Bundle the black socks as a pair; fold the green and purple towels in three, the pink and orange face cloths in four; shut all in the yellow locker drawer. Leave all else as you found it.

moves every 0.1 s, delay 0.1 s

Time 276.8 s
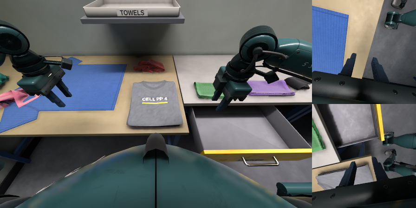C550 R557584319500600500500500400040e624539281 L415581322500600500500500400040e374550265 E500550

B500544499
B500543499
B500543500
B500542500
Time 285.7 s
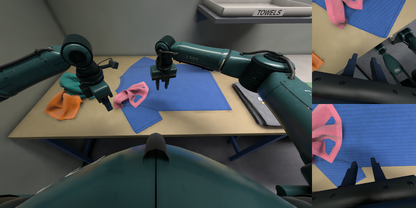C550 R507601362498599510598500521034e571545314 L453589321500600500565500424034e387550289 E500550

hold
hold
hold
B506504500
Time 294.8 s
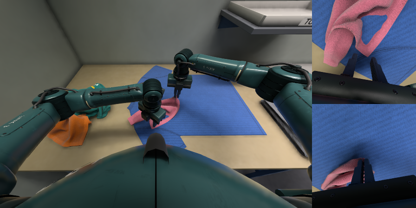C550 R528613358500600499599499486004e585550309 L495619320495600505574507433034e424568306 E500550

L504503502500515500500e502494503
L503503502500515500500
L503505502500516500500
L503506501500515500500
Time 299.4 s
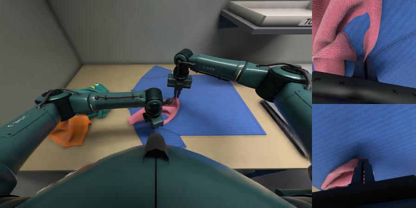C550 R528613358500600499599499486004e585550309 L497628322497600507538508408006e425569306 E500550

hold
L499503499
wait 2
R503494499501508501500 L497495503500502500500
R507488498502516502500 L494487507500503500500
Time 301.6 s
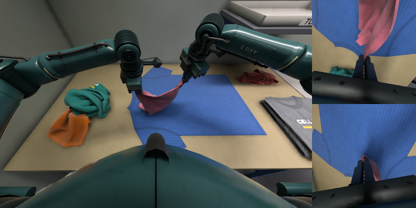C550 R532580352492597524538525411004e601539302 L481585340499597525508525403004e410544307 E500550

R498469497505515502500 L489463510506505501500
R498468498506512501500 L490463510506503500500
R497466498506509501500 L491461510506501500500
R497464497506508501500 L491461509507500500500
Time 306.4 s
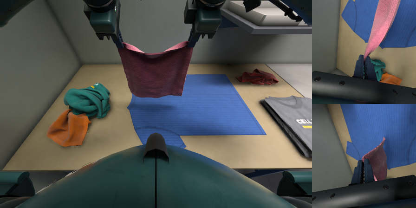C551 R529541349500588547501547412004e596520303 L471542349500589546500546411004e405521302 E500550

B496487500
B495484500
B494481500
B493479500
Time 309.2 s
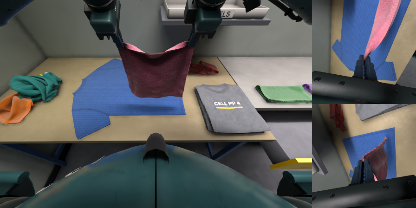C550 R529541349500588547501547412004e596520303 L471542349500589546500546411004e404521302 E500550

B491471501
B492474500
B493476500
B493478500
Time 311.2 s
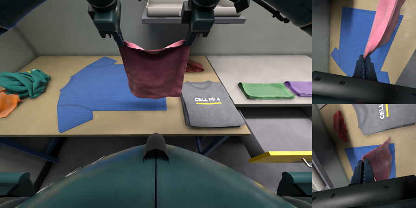C551 R528543358500588547501547412004e593521304 L470544358500589546500546411004e406522303 E500550

R499514520 L495513520
R500515516 L496514516
R500517512 L497515511
R501518506499501500500 L498517506500500500500
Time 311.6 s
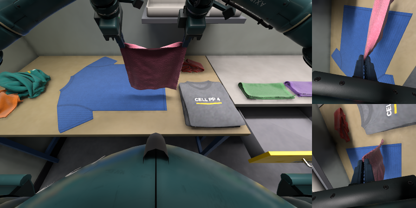C550 R528549367500588547501547412004e591524306 L468549367500589546500546411004e407526305 E500550

R501520501498501500500 L497520501499500500500
R501523498497500500500 L497523497498500500500
R502525495496500500500 L498526495496500500500
R502525493495500501500 L499525493495500500500e497506499
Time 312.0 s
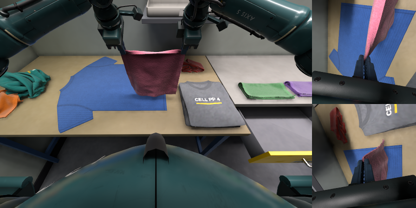C550 R528558368500589545500545411004e591528307 L467558368500589545500545411004e406530305 E500550

R502523490495500501500 L499523490495500500500e497506499
R501519486494500500500 L499518486495500500500
R500516481494501500500 L499517481494500500500
R500516478493501500500 L499516478493500500500
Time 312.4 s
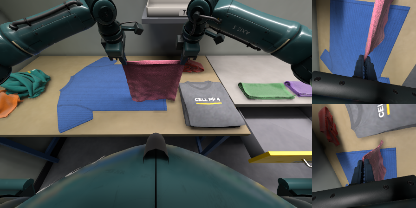C550 R529567364500592538501538408004e593533306 L466567364500592538500538408004e404533304 E500550

R501515476493500500500 L500515475493500500500
R501515475493500500500 L500514475493500500500
R500515476494500500500 L500515476493500500500
R500515477494500499500 L500515478494500501500
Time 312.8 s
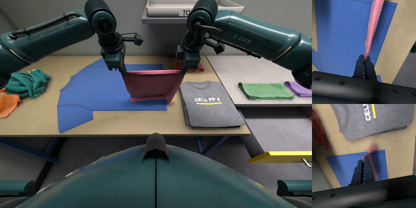C550 R529574354499596530500530404004e596536305 L466574354500595530500530405004e401536303 E500550

R500516478494500499500 L500516478494500501500
R500516478494500500500 L500515478494500500500
R500516479494500500500 L500516478494500500500
R500515479494500500500 L500515478494500500500
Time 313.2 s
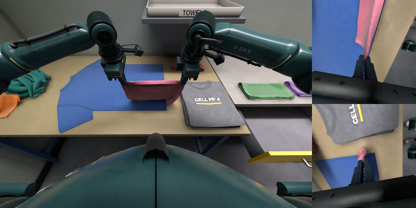C550 R529580345500598522500522402004e597539304 L466580345500598522500522402004e399539301 E500550

R500515478494500500500 L500515478494500500500
R500514478494500500500 L500515478494500500500e494503496
R500514478494500500500 L500514478494500500500e496502497
R500514477494500500500 L500514478494500500500e497506497
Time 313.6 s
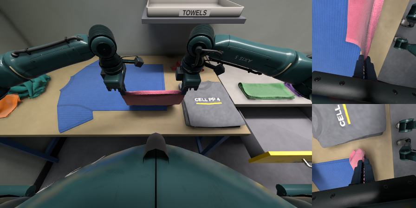C550 R529586336500599514500514401004e599542303 L466586336500599514500514401004e397542300 E500550

R500513477495500500500 L500514477494500500500e495507496
R500513477495500500500 L499513477495500500500e496506496
R500514477495500500500 L499513477495500500500
R500513477494500500500 L500512477495500500500
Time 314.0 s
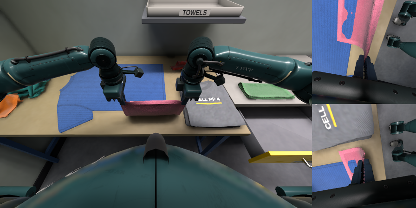C550 R529592327500600507500507400004e601545302 L466592326500600507500507400004e395544298 E500550

R500512478495500500500 L500512478495500500500
R500507486497500500500 L500507486
L500503494498500500500
L500500499
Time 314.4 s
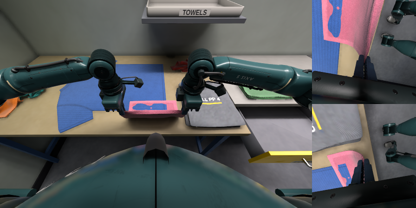C550 R529596318500600501500501400004e602548301 L466596318500600501500501400004e394547297 E500550

hold
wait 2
R501500500
hold
R501500500499500500500
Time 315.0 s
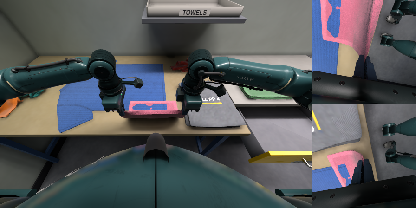C550 R529596318500600501500501400004e602548301 L466596318500600500500500400004e394547297 E500550

hold
hold
hold
R500504506499500499500 L499505506498500501500
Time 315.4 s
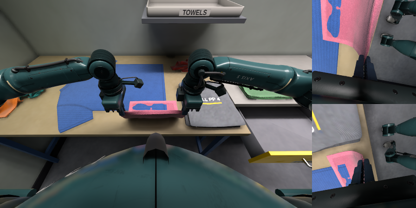C550 R529596318500600500500500400004e602548300 L466596318500600500500500400004e394547297 E500550

R499509512498500499500 L499510513497500501500
R498512516496500500500 L499512516496500500500
R499511516496500500500 L499511516496500500500
R500509516495500500500 L499510516495500500500
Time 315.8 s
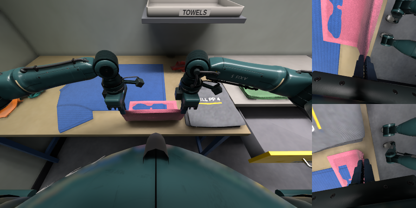C551 R529599322500600497500497400004e600549301 L466599322500600497500497400004e396548298 E500550

R500509515494500500500 L499509516494500500500
R500509516494500500500 L500509516493500500500
R501509516494500500500 L500509516493500500500
R500509516494500500500 L500509516494500500500
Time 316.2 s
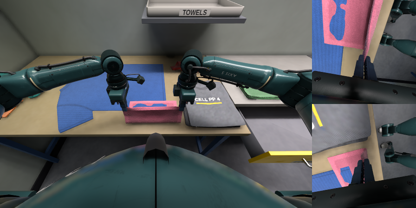C550 R529603329500599489500489401004e597551303 L466603329500599489500489401004e399550300 E500550

R500509516494500500500 L500509516495500500500
R500509516494500500500 L500509516495500500500
R501509516494500500500 L500509516494500500500
R500510516495500500500 L500510516494500500500
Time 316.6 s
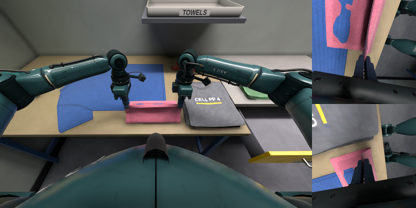C550 R529607336500598481500481402004e592552306 L466607336500598481500481402004e404552303 E500550

R500510515495500500500 L500510516495500500500
R500510515495500500500 L499510516495500500500
R500510516495500500500 L500510516496500500500
R500511516496500499500 L500511516496500500500
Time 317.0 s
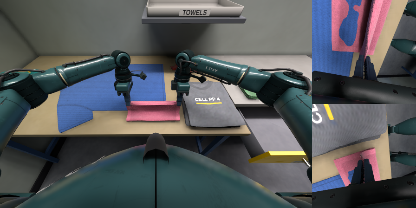C550 R529611342500596473500473404004e586554308 L466611342500596473500473404004e411554306 E500550

R501512515496500499500 L500511515496500501500
R501512514495500500500 L500512514495500501500
R501513513495500500500 L500513513495500500500
R500514512495500500500 L499515512495500500500
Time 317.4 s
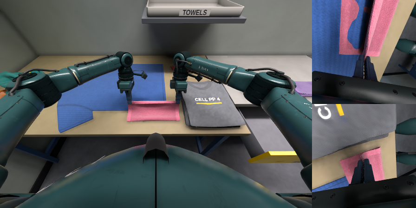C550 R529615349500594467500467406004e578555311 L466616349500594467500467406004e419555309 E500550

R499515511495500500500 L499515511495500500500
R500516510494500500500 L500516511494500500500
R500516509495500500500 L500515509495500500500
R500510505497500500500 L500510505497500500500
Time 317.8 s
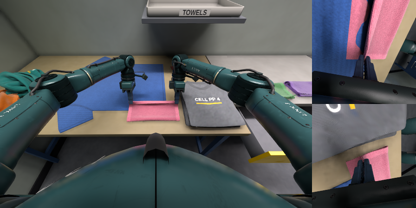C550 R529622354500592460500460408004e567558312 L466622353500591459500459409004e430558311 E500550

hold
R501500500
L500500500
hold
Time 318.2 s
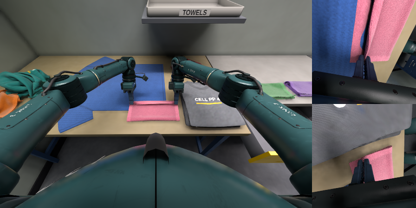C550 R528624355500591458500458409004e562559312 L466624355500590457500457410004e434559312 E500550

hold
R500500500501500500510 L500500501501500501510
R500500501502500500519 L500500501503500501519
R500500502503500500500 L499500502504500500500
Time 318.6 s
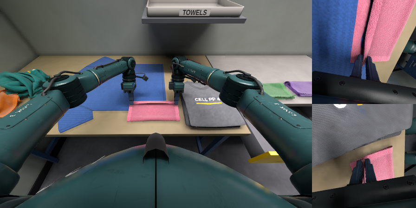C550 R529624355500591459500459409013e562559312 L466625355500591458500458409015e434559312 E500550

R499500503503500500509 L499499503503500500507
R499500506505500500500 L500499506504500500500
R500500509506500500500 L501499509506500500500
R501500514508500500500 L500500514508500500500
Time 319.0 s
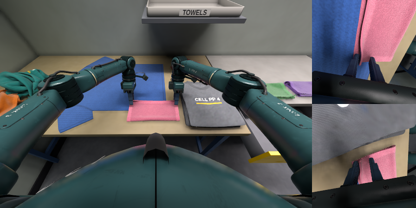C550 R528624357500593464500464407026e564558312 L466624357500593464500464407027e432558311 E500550

R500499518508500500504 L500500518509500500504e501493502
R500499518509500500500 L500499517509500500500
R500497514509500500500 L501496514509500500500
R500490509510500500500 L500490510509500500500
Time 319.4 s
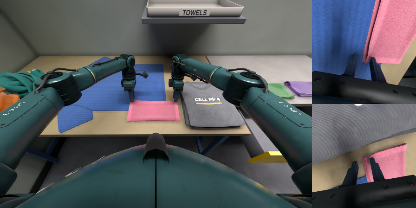C550 R529624364500597476500476403030e564557313 L466624363499597476500476403031e431556312 E500550

R500480507510500500503 L500481507510500500503
R500470505510501500500 L499470504510500500500
R500466504509500500500 L500466503509500500500
R500477502506500500500 L500476502506500500500
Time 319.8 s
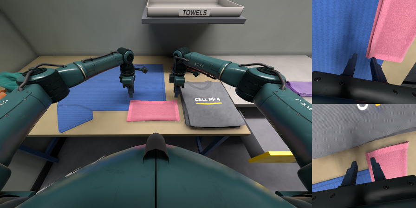C550 R528615366500599489500489401033e572553312 L466615366499599489500489401034e424553311 E500550

R500491500
hold
hold
B501500500
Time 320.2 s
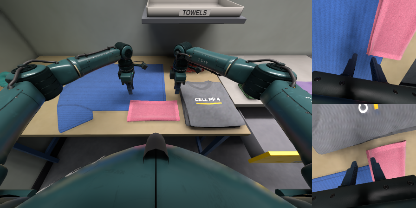C550 R529611366500600493500493400033e576550312 L466611366499600493500493400034e421550311 E500550

R500501500 B510499500
B525499500
B539500500
B544500500
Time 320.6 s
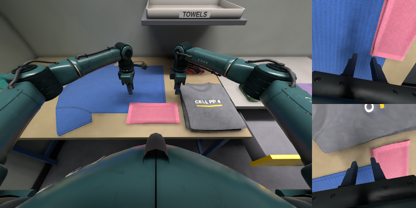C550 R528611367500600493500493400033e576550311 L466611367499600493500493400034e420550309 E500550

B538500500
B524500500
hold
hold
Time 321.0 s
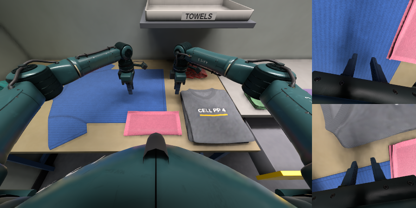C551 R529611366500600492500492400033e576550311 L466611366499600492500493400034e421550310 E500550

hold
hold
hold
hold
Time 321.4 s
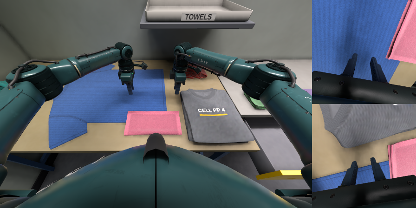C550 R528611366500600493500493400033e576550312 L466611366499600493500493400034e421550311 E500550

hold
R497498479501493499500 L498498497501507499500
R494495458502486497500 L495497494502514499500
R491494448502482496500 L494495491502517498500
R490494450502482496500 L495496491502518498500
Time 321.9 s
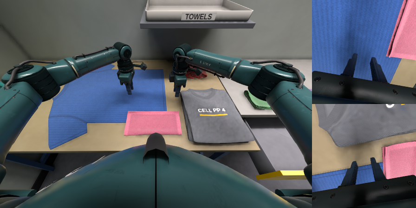C551 R527610358502600494509494401033e581550310 L465611365500600494491494401034e418550310 E500550

R488496452502482496500 L496497492502518498500
R488497455502483496500 L496498492502517499500
R486497458501483496500 L497498492502517498500
R484497462501483497500 L497499492501517498500
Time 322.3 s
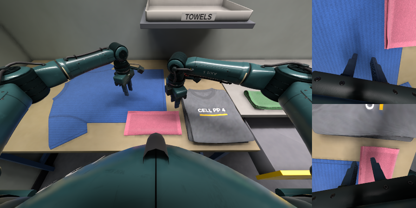C550 R523608338509600499534496406033e587549309 L463609362501600497466498406034e412550307 E500550

R482498466501482497500 L498499492501518498500
R481499470501482496503 L499499491502518499503
R480499476502482496500 L499499491502517499500
R479499481502482496500 L500499491502517498500e491497496
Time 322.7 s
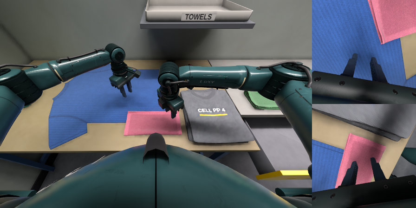C550 R516607324514599504556496417034e583548310 L462608358503600499443501418034e408550305 E500550

R477499486502482497500 L501500492501518498500
R475500489501482498500 L502500492500518498500
R472501491501482498500 L502501491500519498500
R470502492502482498500 L502501491500518498500
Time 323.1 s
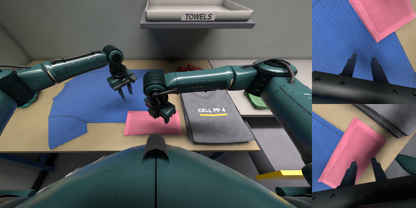C550 R507607317516598511576495435036e573547313 L463608355506600499424504435037e405549304 E500550

R466502492502481498500 L504502491500519498500
R465503492502481498500 L505502492500519498500
R465504493502482498500 L505503491500519498500
R464504494502482498500 L504503491500519498500
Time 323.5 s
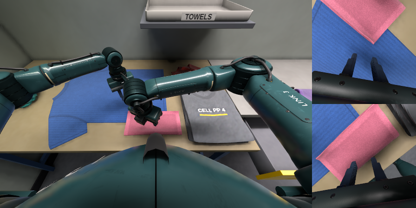C550 R493608314516597518590494457036e559547315 L464609351508600498410506458037e403550303 E500550

R465505495502481498500 L504504490499519498500
R467506495502481498500 L503505490499518498500
R469507496502482498500 L503506489500518498500e497500498
R471510498501484498500 L502508488500516499500
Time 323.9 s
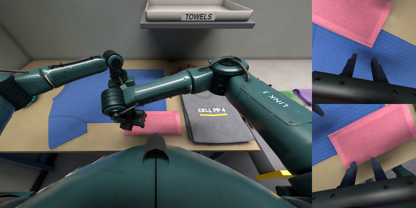C550 R479610311513596524598491482036e545546314 L466611347510599494402509484037e402552302 E500550

R474520503501490499500 L501518485500510499500
R478527508 L500527485
R487521507 L500521490
R495507503 L500507497500500500500
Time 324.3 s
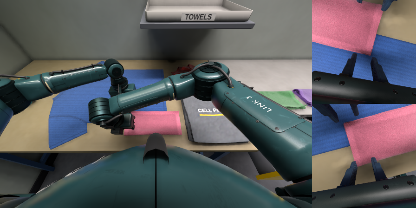C550 R468618313511595528599489497036e534549311 L466618341510599493401510499037e401554300 E500550

hold
hold
L500500500
R501500500
R501502499 L500502499
